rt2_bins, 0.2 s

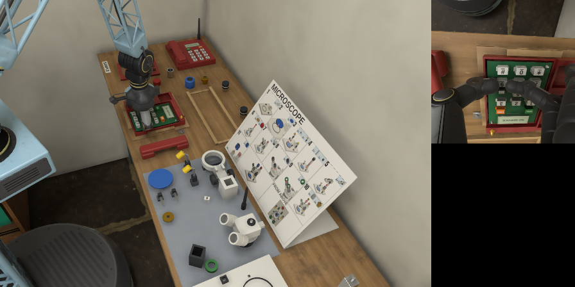R 542 20 37, 2 6 -100, 38 92 6, 9, tips 0 -19 158, 30 109 169, 0 14 160, -30 115 165. Base. Camera 21 -802 933, 51 46 -72, 70 -71 5

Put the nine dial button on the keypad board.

0 128 128 128 128 128 128 237 128 126 129 128 128 128 128 130 129 128 128 128 128 128 128
